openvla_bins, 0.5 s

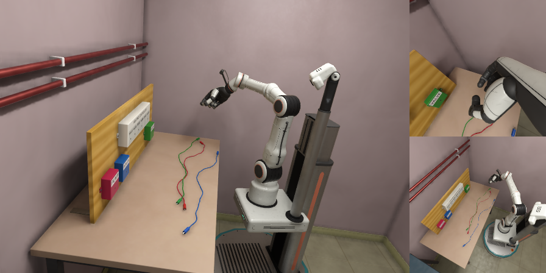R -22 -192 1750, -75 66 -6, -21 -15 97, 14, tips 24 42 155, 24 91 156, 9 62 105, -14 57 94, -30 56 85. Base. Camera 757, 12 -92 -37

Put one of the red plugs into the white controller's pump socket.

126 148 144 97 195 137 27 128 128 128 128 128 128 128 128 128 128 128 128 128 128 128 128 128 128
